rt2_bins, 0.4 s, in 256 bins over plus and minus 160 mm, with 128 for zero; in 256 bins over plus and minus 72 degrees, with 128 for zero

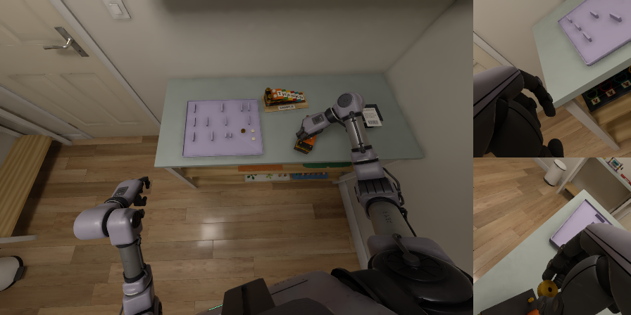R 461 -435 117, 0 0 -100, 9 100 0, 17, tips 15 30 124, 22 63 125, 5 62 125, -12 42 56, -28 39 51. L 410 299 147, 0 0 -100, -99 15 0, 15, tips 15 -25 109, 23 -67 109, 5 -43 74, -11 -40 66, -27 -38 59. Base. Head -17 69. Camera 213 -16 784, 35 -11 -93, -29 -96 0

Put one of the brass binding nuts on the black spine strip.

0 127 128 103 128 128 128 249 128 128 128 128 128 128 128 128 128 128 128 128 128 128 128 128 128 128 128 128 128 215 128 128 128 128 128 128 128 128 128 128 128 128 128 128 128 128 128 128 128 128
